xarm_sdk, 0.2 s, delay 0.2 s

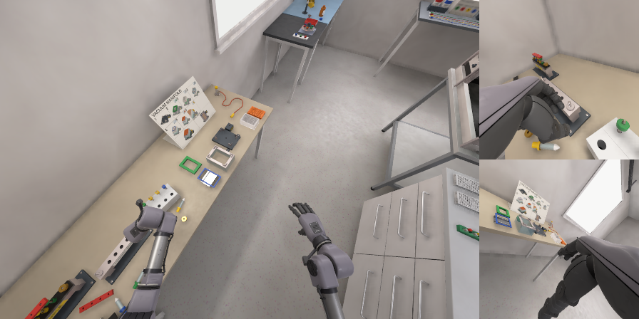R 325 -255 208, 33 9 -94, 91 25 34, 96, tips 15 -12 123, 26 105 124, 5 106 125, -16 106 122, -40 102 103. L 304 472 152, 24 23 -94, 67 -75 -1, 29, tips 15 -24 125, 22 -69 125, 5 -69 125, -11 -40 66, -27 -38 59. Base. Head 0 62. Camera 224 0 968, 47 0 -88, 0 -100 0
right.set_servo_cartesian([324.6, -255.1, 208.2, 159.9, 0.1, 105.1])
right.set_gripper_position(850)
right.move_thumb(15.0, -12.1, 123.1)
right.move_index(25.9, 105.4, 124.4)
right.move_middle(5.0, 106.3, 125.3)
right.move_ring(-16.1, 106.2, 121.7)
right.move_little(-39.7, 102.0, 103.2)
left.set_servo_cartesian([303.9, 471.6, 152.1, -179.2, -19.3, 41.5])
left.set_gripper_position(261)
left.move_thumb(15.2, -24.4, 124.6)
left.move_index(22.4, -68.9, 125.2)
left.move_middle(5.0, -68.9, 125.5)
left.move_ring(-11.3, -40.4, 65.8)
left.move_little(-27.1, -37.7, 59.4)
base.move(0.0, 0.0, 0.0)
head.move(-0.1, 61.9)

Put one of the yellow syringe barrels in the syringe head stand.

right.set_servo_cartesian([324.6, -255.2, 208.2, 159.9, 0.1, 105.1])
right.move_thumb(15.0, -12.0, 123.1)
left.set_servo_cartesian([309.0, 464.3, 147.1, -179.2, -19.3, 39.0])
left.set_gripper_position(259)
left.move_thumb(15.1, -25.0, 124.3)
left.move_index(22.3, -68.9, 125.9)
left.move_middle(5.0, -68.7, 125.7)
left.move_ring(-11.3, -39.7, 65.5)
left.move_little(-27.1, -37.0, 59.4)
